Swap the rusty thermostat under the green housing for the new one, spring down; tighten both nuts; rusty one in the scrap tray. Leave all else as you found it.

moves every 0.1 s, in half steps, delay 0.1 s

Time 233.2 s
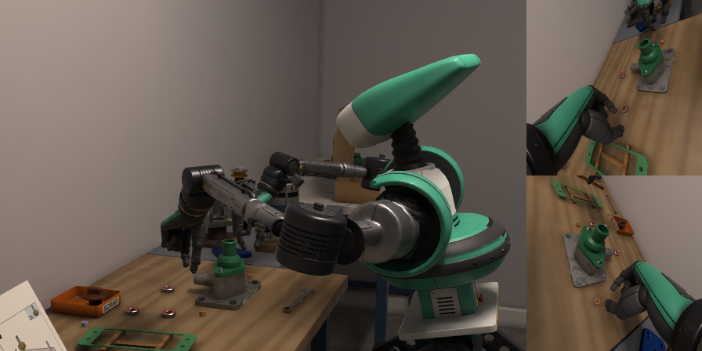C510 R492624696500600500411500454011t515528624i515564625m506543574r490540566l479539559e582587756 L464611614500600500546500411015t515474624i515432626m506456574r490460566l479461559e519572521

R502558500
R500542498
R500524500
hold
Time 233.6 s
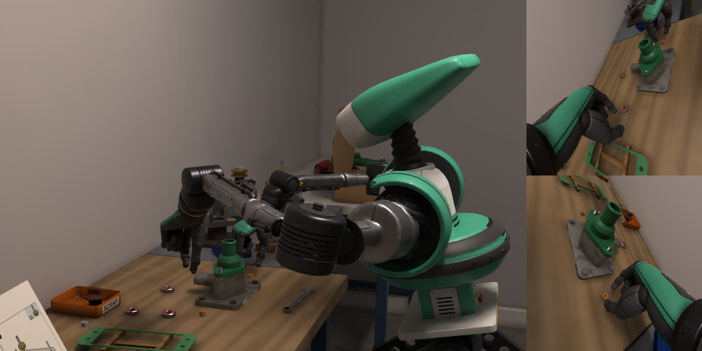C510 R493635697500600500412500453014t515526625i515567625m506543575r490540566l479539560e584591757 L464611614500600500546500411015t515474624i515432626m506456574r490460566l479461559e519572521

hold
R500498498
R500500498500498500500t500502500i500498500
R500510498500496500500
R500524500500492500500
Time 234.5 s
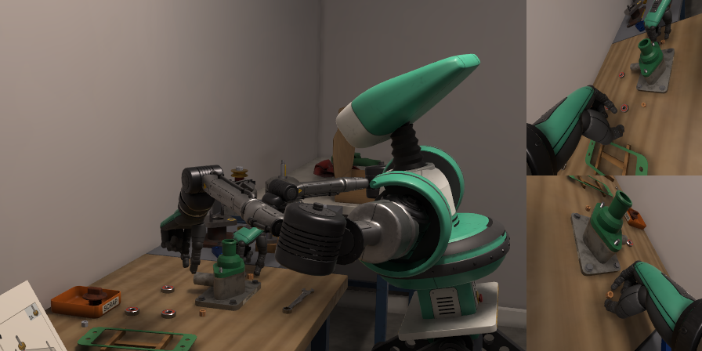C510 R492640697500600500413500450011t515528625i515565625m506543574r490540566l478539560e584593756 L464611614500600500546500411015t515474624i515432626m506456574r490460566l479461559e519572521

hold
Rt500505500i501495500
Rt500506500
Rt500506500i501494500
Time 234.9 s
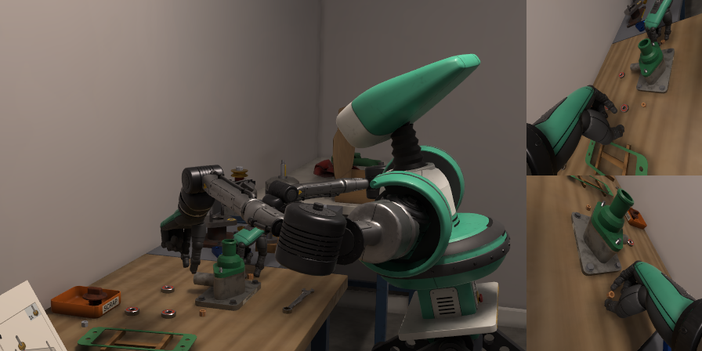C510 R492641697500600500413500450008t515530625i516563626m506543575r490540566l478539560e584593756 L464611614500600500546500411015t515474624i515432626m506456574r490460566l479461559e519572521

Rt500503499i500497499
Rt500508498i500493498m500500498r500500498l500500498
Rt501512497i501489497m500500497r500500497l501500497
R500494500500498500500m500500497
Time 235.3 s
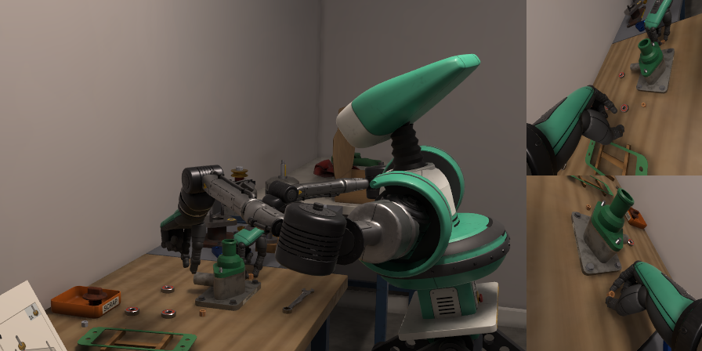C510 R492641697500600500413500450002t515534624i516559625m506543573r490540565l478539559e584593756 L464611614500600500546500411015t515474624i515432626m506456574r490460566l479461559e519572521

R500482500t501510497m500500497r500500497l501501497
R500470500t500508497i501491497m500500497r500500497e498482501
R500466500t500506498i501493498m500500497r500500497l501500498e499468504
R500466498500498500500t500505498i501494498m500500497r500500497l500500498e495448503
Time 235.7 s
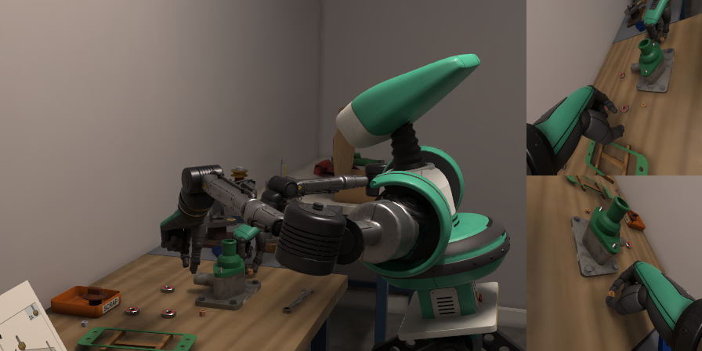C510 R492637697500600500414500449001t515535624i516558625m506544570r490540561l479540555e584591756 L464611614500600500546500411015t515474624i515432626m506456574r490460566l479461559e519572521

R501466496i501495498m500500497e497428503
R501464496500498500500t501506498i501494498r499501498l500501499e498416500
R500472500t501509498i501493498m500501498l500501499e500440498
R500482500t501510497i501491497m500501498r500501498l500501499
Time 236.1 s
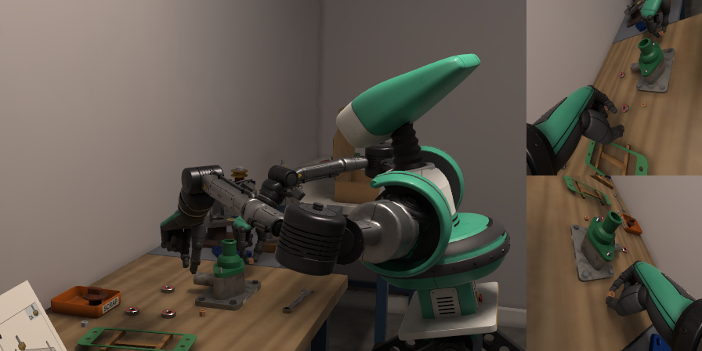C510 R493630696500600500415500448002t515534624i516558625m506544566r490541559l479540553e583578757 L464611614500600500546500411015t515474624i515432626m506456574r490460566l479461559e519572521

Rm500501498r500501498l500501498
Ri502490497m500500498
Rm500500498r500501499
Rr500501499
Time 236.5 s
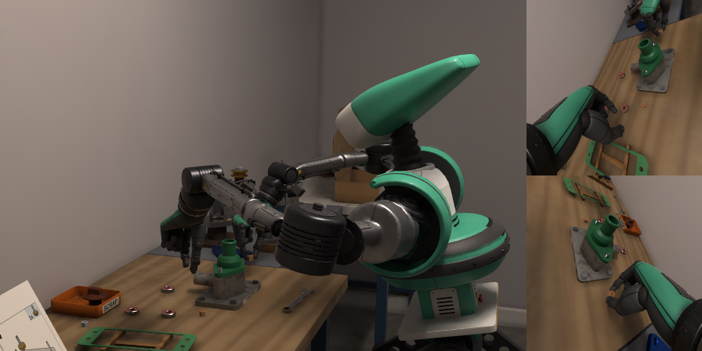C510 R493628696500600500415500448002t515535624i516558625m507545564r490542557l478541552e583574757 L464611614500600500546500411015t515474624i515432626m506456574r490460566l479461559e519572521

hold
hold
R500484500500502500500
R500466500500506500500
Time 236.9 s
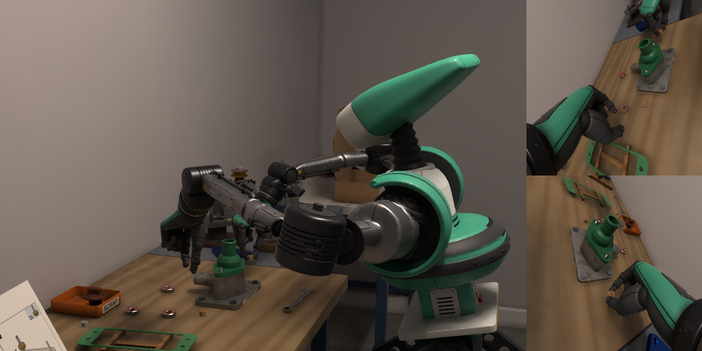C510 R493628696500600500415501448002t515535624i516558625m507545563r490543556l478541551e583574757 L464611614500600500546500411015t515474624i515432626m506456574r490460566l479461559e519572521

R499444496500510502500
R495432486500508500500
R485442461500500500500
R476464437500492500500e445470482
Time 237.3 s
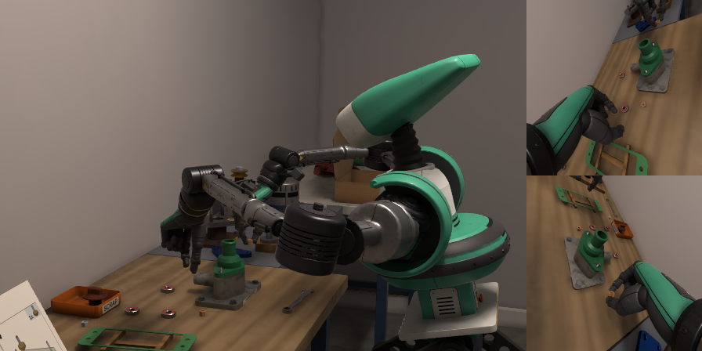C510 R492616694500600500412500453002t515535624i516558625m507545563r490543556l478541551e583572756 L464611614500600500546500411015t515474624i515432626m506456574r490460566l479461559e519572521

R470486427500486500500e437476479
R474500430500484500500e440484477
R480506448498486500500
R488504466498490500500t502508498i501491497
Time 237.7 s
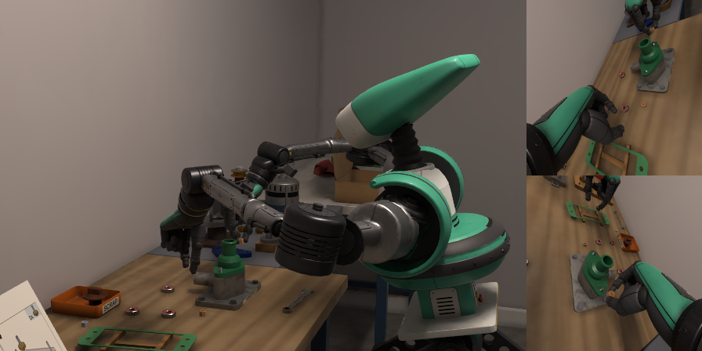C510 R486614679500600500417500444002t515535624i516558625m507545563r490543556l478541551e570567752 L464611614500600500546500411015t515474624i515432626m506456574r490460566l479461559e519572521

R496502485
R499500494
R500498500500500502500t501509498i501492497
hold
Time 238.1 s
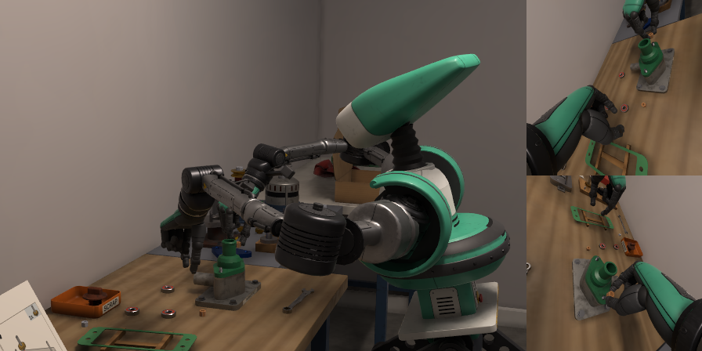C510 R485615676500600500419500442002t516535624i516558625m507545563r490543556l478541551e566566750 L464611614500600500546500411015t515474624i515432626m506456574r490460566l479461559e519572521

R502500500t501508498
R500506500t500508498i501493498
R500510502
R499510504m500500501
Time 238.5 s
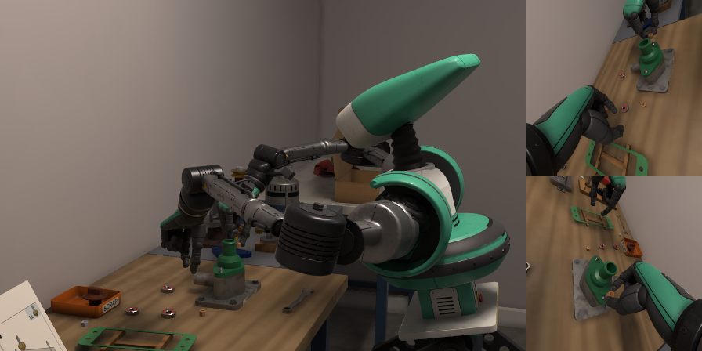C510 R485615676500600500419499441002t515535625i516558625m507545563r490543556l478541551e566567750 L464611614500600500546500411015t515474624i515432626m506456574r490460566l479461559e519572521

R500510502t501507498i501493498
R500510500t501506498i501494498r500500501l500500501
R500510500t501505498m500500502
R500510500t501504499i501495499r500499502l501499502
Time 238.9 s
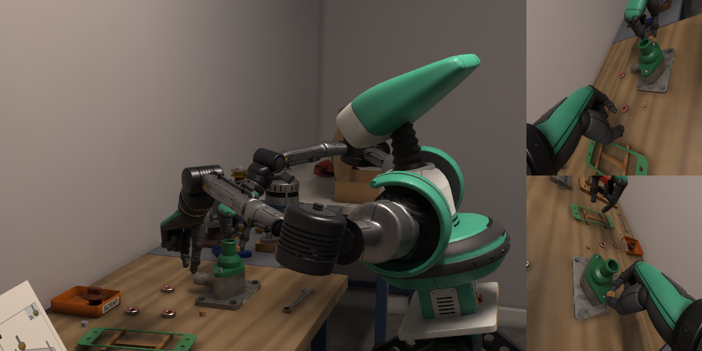C510 R485617677500600500419500441002t515535624i516559625m507545564r490542557l478541552e566568750 L464611614500600500546500411015t515474624i515432626m506456574r490460566l479461559e519572521

R500510500t501506498i501494498m500499502
R500510500t501509498i501491497m500499500
R502510500m500500499r499501499l500501499
R502510500m500501498r499501498
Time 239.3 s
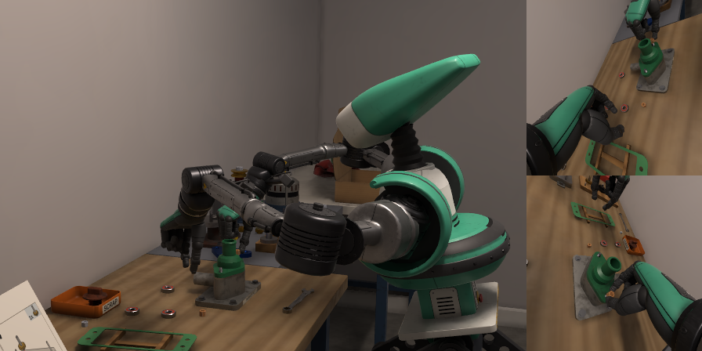C510 R485620677500600500419499441002t515535625i516558625m507544566r490542559l479540553e566569750 L464611614500600500546500411015t515474624i515432626m506456574r490460566l479461559e519572521

R500510500m500501498l500501498
R500508500t500508498
R500504500t500507498i501493498
R500500500t500506498i501494498m500500501l500500501
Rr500500501
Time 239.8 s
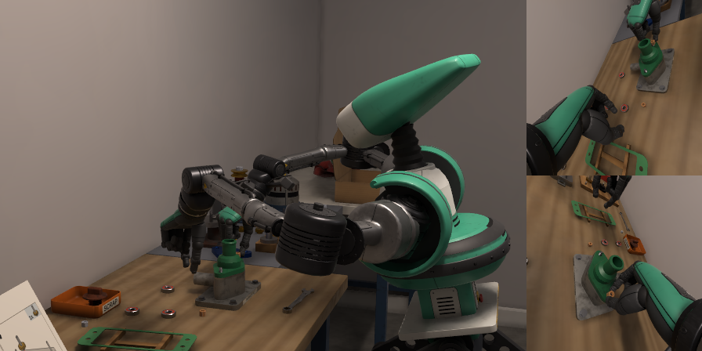C510 R485621676500600500419499441002t515534625i516558625m507545564r490542557l478542552e566569750 L464611614500600500546500411015t515474624i515432626m506456574r490460566l479461559e519572521

Rm500499502l501499501
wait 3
R502500500t501510497i501491497m500500499
R502500500502508499500t501511497r500500499l500501499
R502502500502538499500m500501498r500501499
R502502500502570499500i502490497r500501498
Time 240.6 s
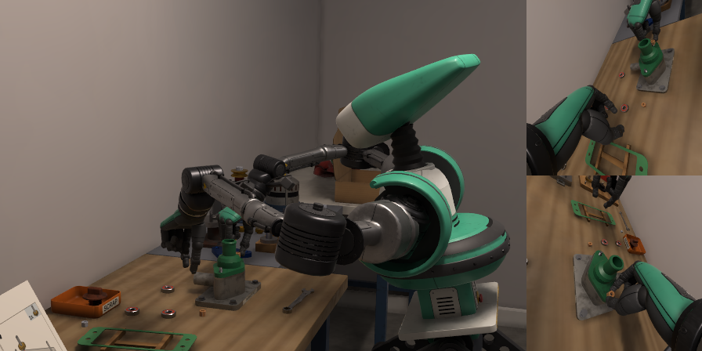C510 R485621677500600500418500443001t515535624i516558625m507544565r490542558l478541552e566569750 L464611614500600500546500411015t515474624i515432626m506456574r490460566l479461559e519572521

R501502502500590498500l500500499e475484484
R501504502500602498500t501509497m500500499
R501504502502610499500
R500504502502612499500t501507498i501491497
